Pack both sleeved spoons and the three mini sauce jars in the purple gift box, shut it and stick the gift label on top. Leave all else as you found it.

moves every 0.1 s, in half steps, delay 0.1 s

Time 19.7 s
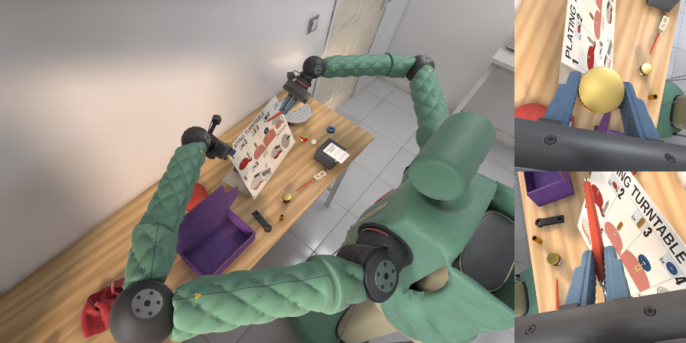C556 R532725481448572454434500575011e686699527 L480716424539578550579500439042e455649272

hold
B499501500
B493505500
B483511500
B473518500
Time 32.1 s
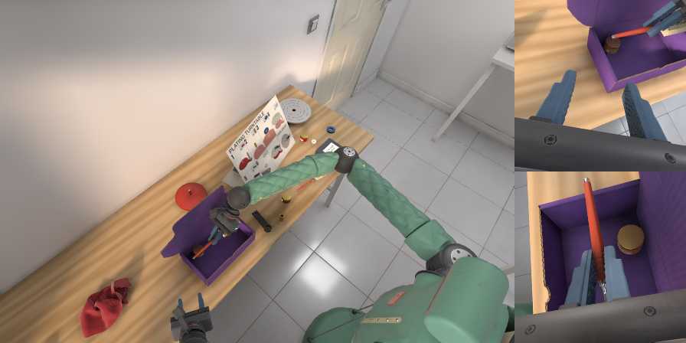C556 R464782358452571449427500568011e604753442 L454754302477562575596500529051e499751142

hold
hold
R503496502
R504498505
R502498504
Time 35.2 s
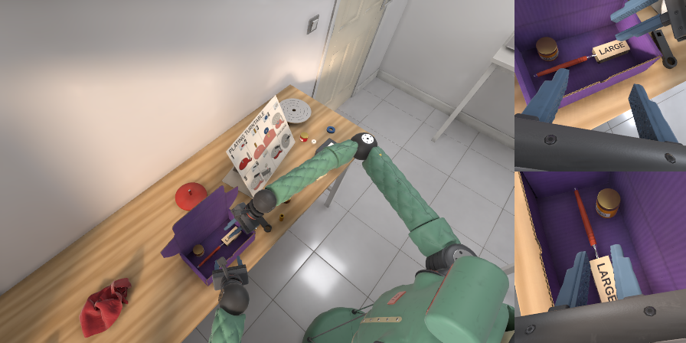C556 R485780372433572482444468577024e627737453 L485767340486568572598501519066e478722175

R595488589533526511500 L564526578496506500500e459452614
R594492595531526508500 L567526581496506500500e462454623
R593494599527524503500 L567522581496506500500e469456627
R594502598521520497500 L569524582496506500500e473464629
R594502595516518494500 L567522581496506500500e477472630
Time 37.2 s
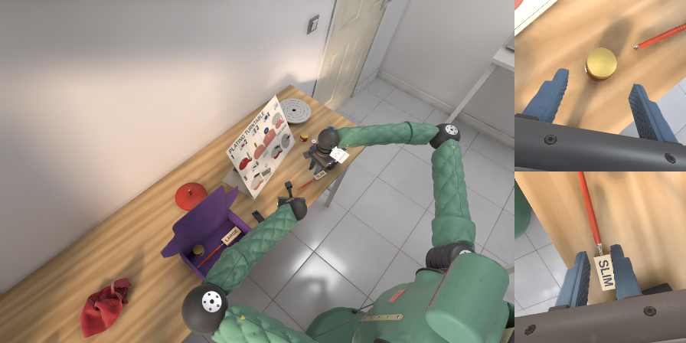C556 R575789450489599492441500581024e708732458 L544792414500578563600500500066e474705283

R499496497501500498500
hold
hold
hold
R498496496
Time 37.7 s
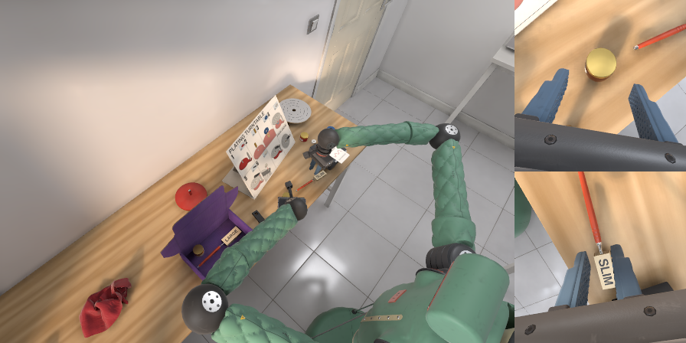C556 R575789451490599493441500581024e707732458 L544792414500578563600500500066e474705283

R496498495 L499498494
hold
hold
hold
L501522517
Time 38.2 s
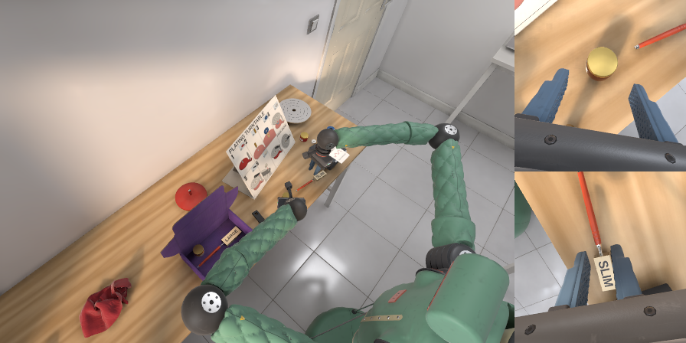C556 R575789450490599493441500581024e707732458 L543792414500578563600500500066e474706283

L499548535e507542552
L500564545e509550560
L500558545e510548556
L499546535e509546549
L501532524e506534535
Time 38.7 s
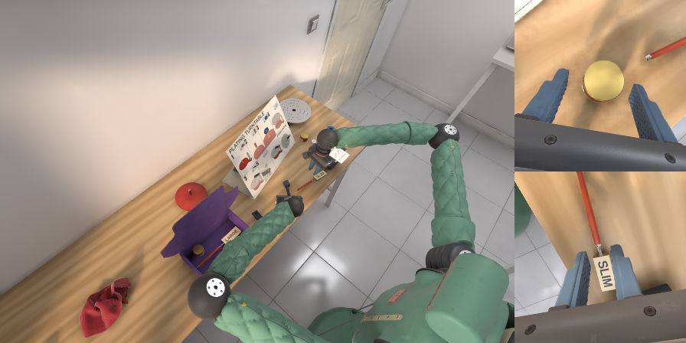C556 R575789450490599493441500581024e707732458 L543806425500578562600500500066e476715294

L501514510
hold
hold
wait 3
L501496498500500500460
L501496498500500500460
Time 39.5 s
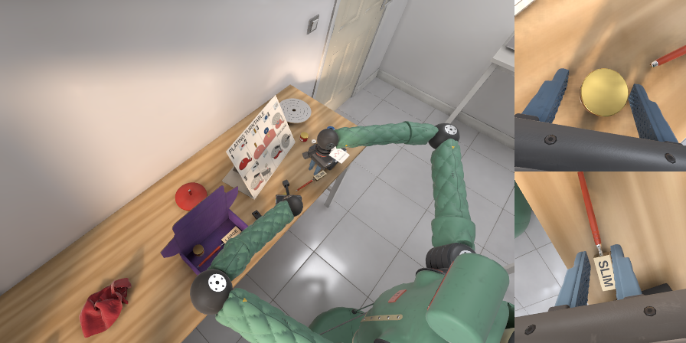C556 R575789450490599493441500581024e707732458 L543809427500578563600500500066e476717296

L499496497500500500460
L500498496500500500460
L499498497500500500490
L501498498500500500490
L499480497500500500490
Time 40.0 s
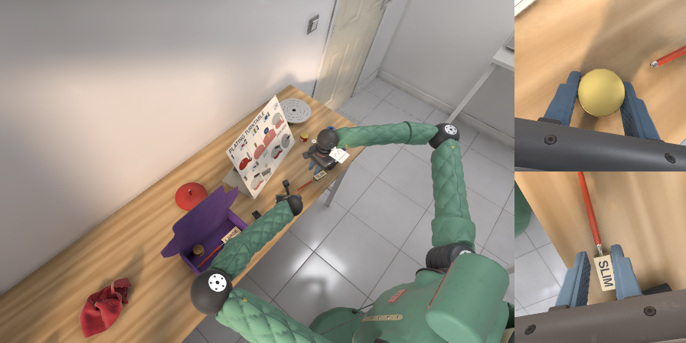C556 R575789450490599493441500581024e707732458 L543808427500578563600500500042e476717296

L500448496e507472497
L482424484500496500500e502456475
L455418462500488500500e492454450
L428434442500480500500e479468428
L410458429500476500500e472484416
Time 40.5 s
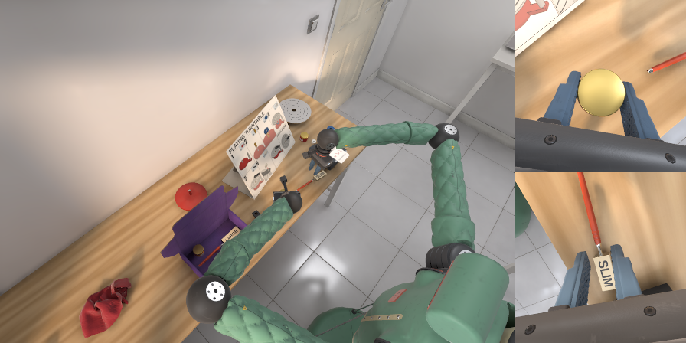C556 R575789450490599493441500581024e707732458 L535793420495578563600500508042e474706284

L400478423500474500500e472498414
L397482420500472500500e475502413
R501496498 L400482423500472500500e477502412
L402482424500474500500e482504416
L401482421499474502500e485504415
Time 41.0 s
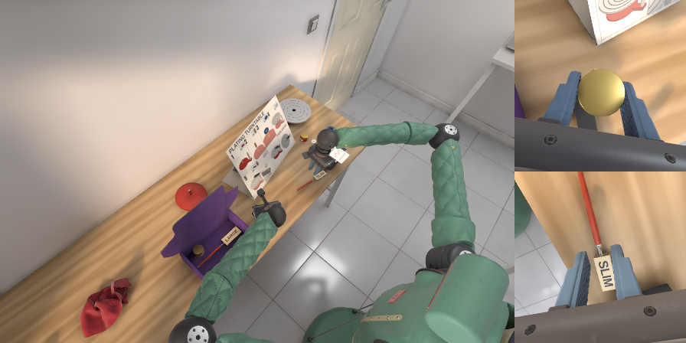C556 R575789450490599493441500581024e707732458 L509788400481578560595499531042e468705259

L398480419499472502500e488506414
L400480423500472500500e490508418
L402484424500474500500e493512422
L415484432500478500500e497510434
L432486443500480500500e498512451
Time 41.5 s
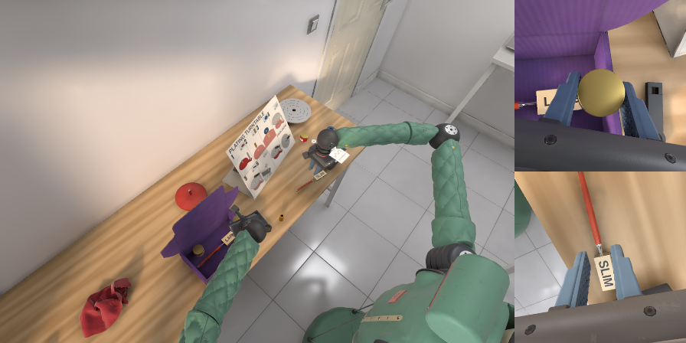C556 R575789450490599493441500581024e707732458 L485785382468578554586500551042e466706238

L455490462499486502500e498508473
L480494483e498506496
Le499502509
hold
hold
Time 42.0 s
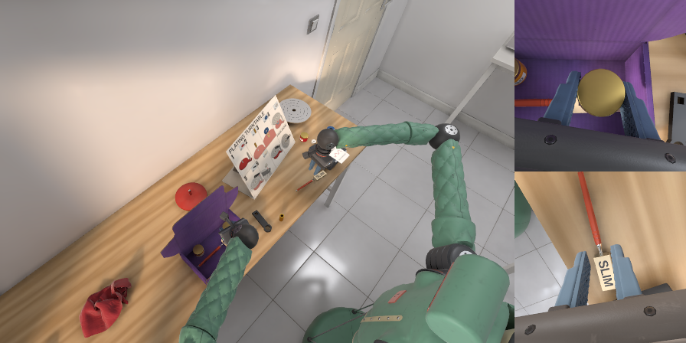C556 R575789450490599493441500581024e707732458 L477783376464578551582501557042e466707230

R498528489500500500510 L494524510
R495560485 L483552523
R492580486500498500500 L478570531e487536551
R492576490 L475570532e488536549
R495562492 L481566526e490534546
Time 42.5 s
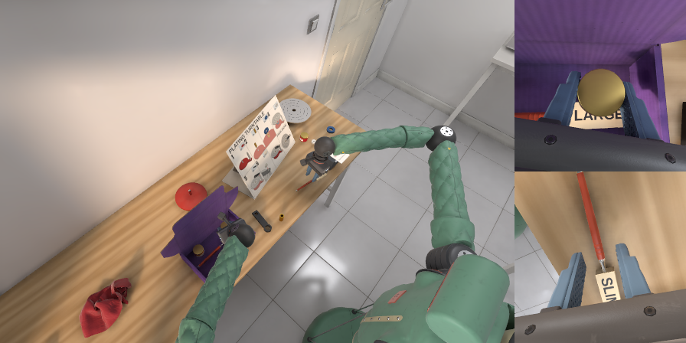C556 R573804448490599492440500580034e705737459 L473796382464578551582501557042e464713237

R498542492 L488560516e492536540
R500520493 L493548507e492534531
L497536501e493528522
L501516498e497516517
hold
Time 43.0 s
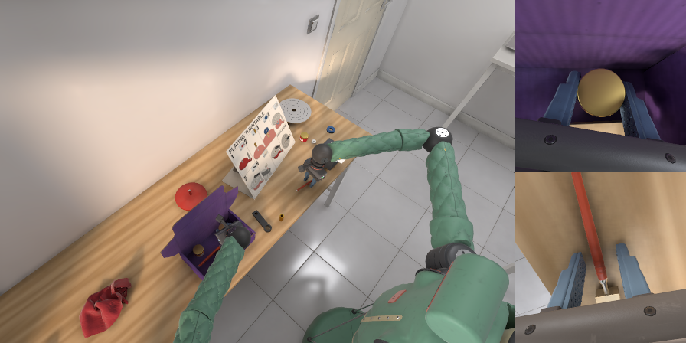C556 R573810447490599492440500580034e704739460 L471808385464578551582500557042e463719242

hold
R498498499
L499498497
hold
hold
hold
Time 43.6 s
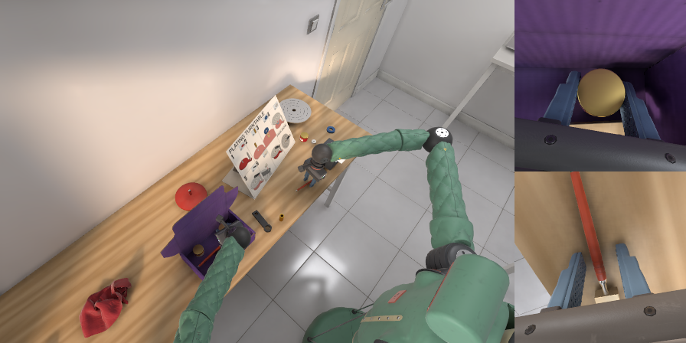C556 R573810447490599492440500580034e704739460 L471808385464578551582500557042e463719242

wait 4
R501496498500500500466 L499496497500500500510
L499498497500500500509
hold
hold
L502496497
hold
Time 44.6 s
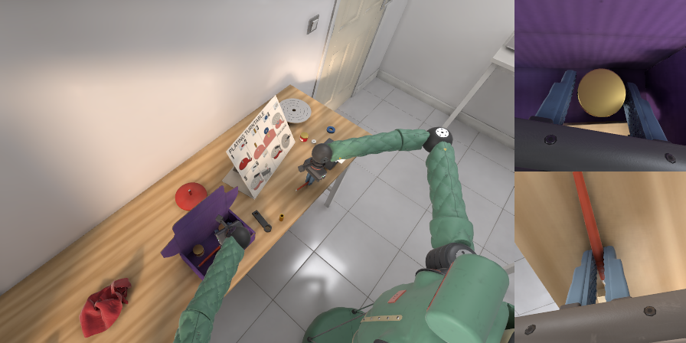C556 R573810447490599492440500580009e704739460 L471808385464578551582501557051e463719242

hold
R500474496 L504474493
R499440497 L510438485e506474487
R486416481 L519408470e510456469
R465412459500498500500 L527392453e513454454
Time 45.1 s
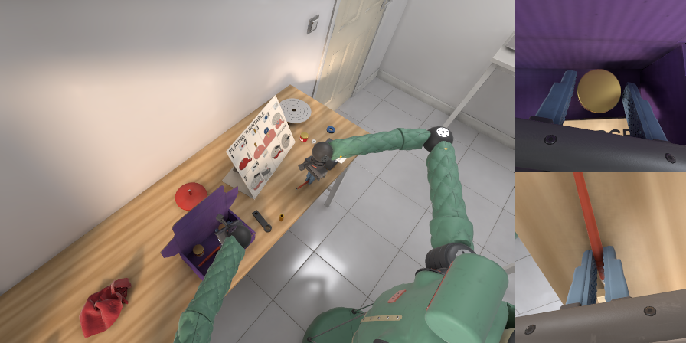C556 R573803447490599492440500580009e704736460 L473800383464578551582501557051e464713237

R437432434500496500500 L519398432503504499500e513466423
R415458418498494499500 L498414409506508502500e514486388
R406480412498494499500 L479438395508510503500e515512368
R405486411500496500500 L471450389508512503500e519530361
R406486412502496501500 L469452388508512503500e526544358
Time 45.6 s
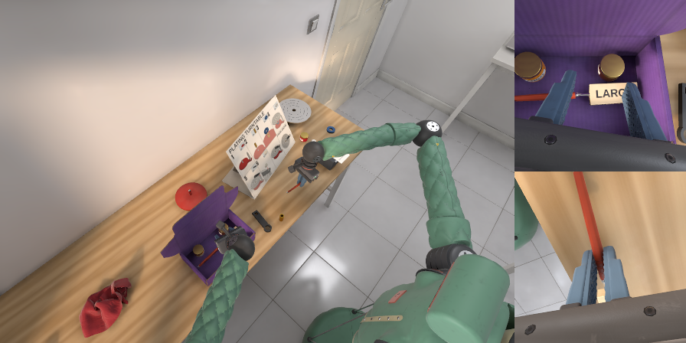C556 R556791431491599491437501578009e685730461 L474779365465575556585500553051e468709213

R406482412502494501500 L467452387508514505500e535550354
R406478412500494500500 L467454384508514505500e543562357
R406476412500494500500 L468452385510514504500e550572361
R410474414502494501500 L467454387510514504500e555576379
R412472418501494503500 L470454391508514505500
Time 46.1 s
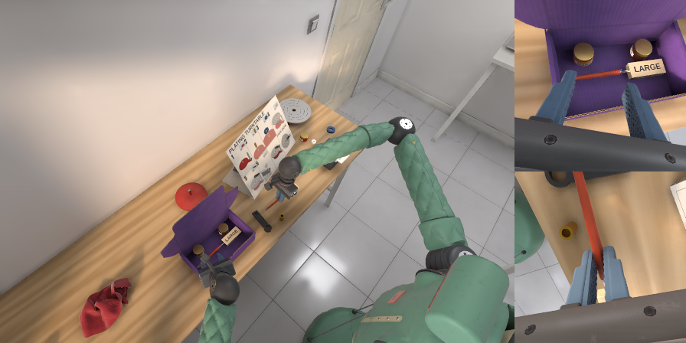C556 R528786405492599492433501574009e647723457 L464766332471569567591499541051e482729165

R410470417e380484462 L471452392508512505500
R411470416499496502500e380484455 L473454393507512504500
R412472414500494500500e385484451 L476460407507512504500
R412480414 L480468426506510502500
R414488412501496503500 L487478456503506502500
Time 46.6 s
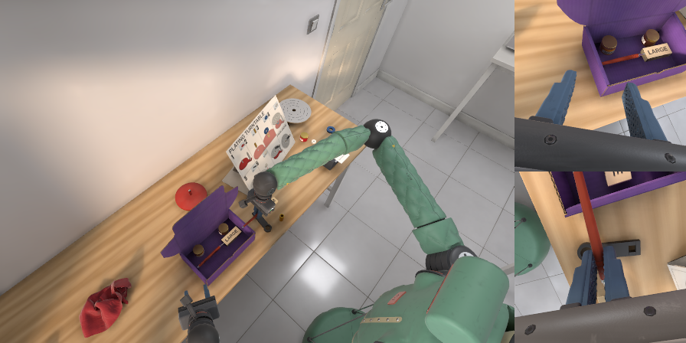C556 R504779382492599491430501571009e618717445 L457756304476562574595500531051e499751143

R412498411501496503500 L497488482
R414508412499496502500 L503496499500500500500
R415518413e392514427
R428522423499498502500
R446520440501498503500
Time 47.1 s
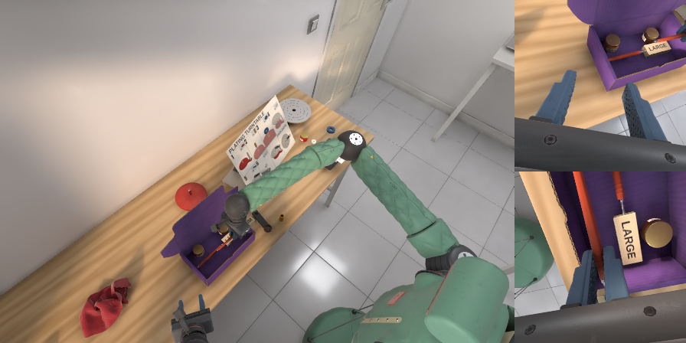C556 R481781359492599491428501569009e592719428 L455754300477562575596500529051e500752141

R469514464
L506494502
hold
R503498502500498500500
hold
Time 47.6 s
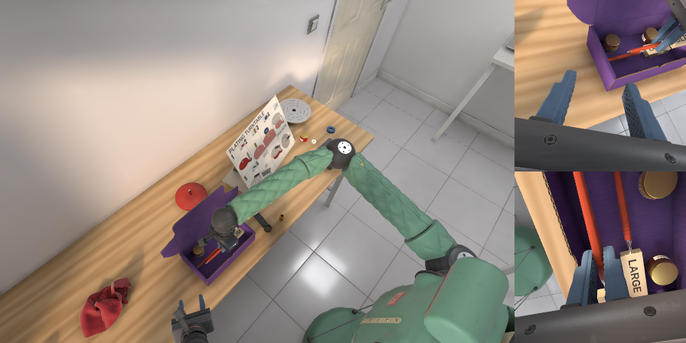C556 R475784353491599491427500569009e587720425 L455754300477562575596500529051e500752142

hold
hold
hold
hold
R507494504 L507494504
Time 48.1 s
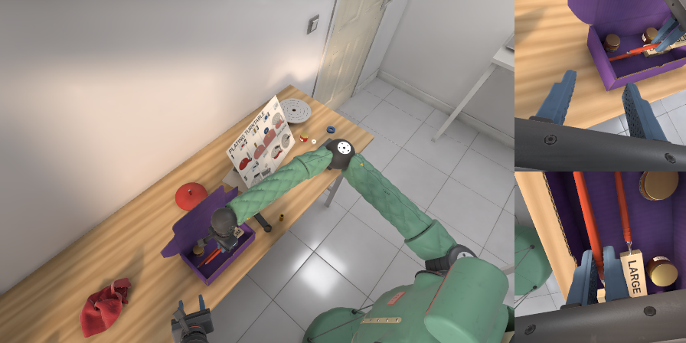C556 R474785352492599491427500568009e587720424 L455754300477562575596500529051e500752141

R508494505 L507494504
hold
L504496500
hold
hold
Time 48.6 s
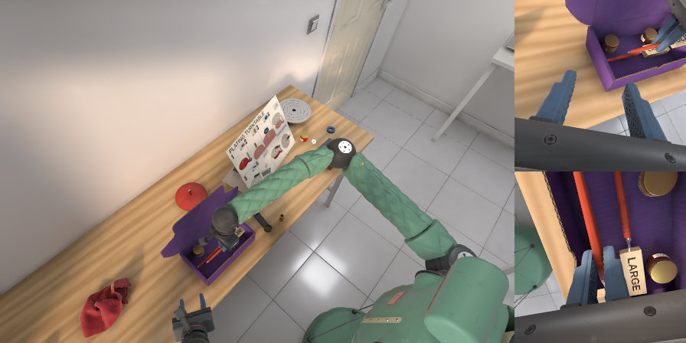C556 R475784353492599491427500568009e588720425 L456754301477562575596500529051e500752142

R503526499
R504556500
R503574502
R503572502
R503570499
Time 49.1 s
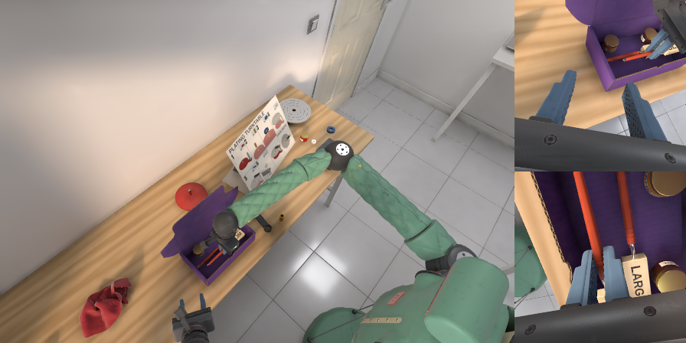C556 R475794353492599491427500568009e587726426 L456754301477562575596500529051e500752142

R503558499
R503546499
R503530499
R503514502
R503502502
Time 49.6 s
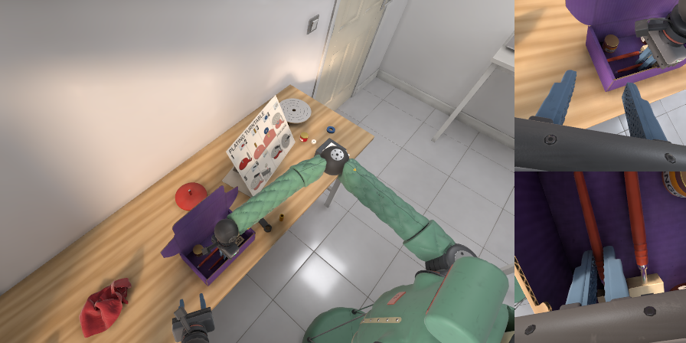C556 R475810353492599491427500568009e586734426 L456754301477562575596500529051e500752142

hold
hold
hold
R503498499500500500512
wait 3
R503490499
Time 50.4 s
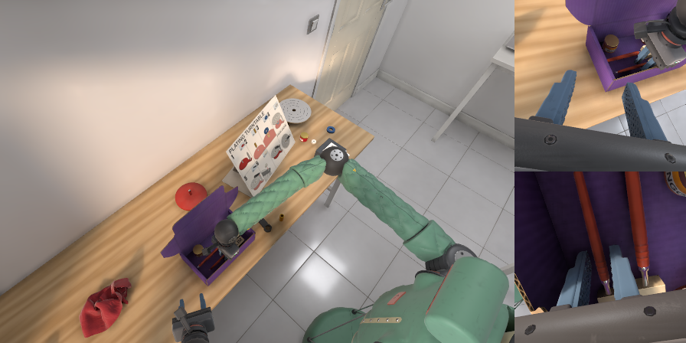C556 R475810353492599491427500568021e586734426 L456754301477562575596500529051e500752142

R503460499
R502426501e498466492
R503396502501502503500
R508384510501504506500
R524406544509512520500
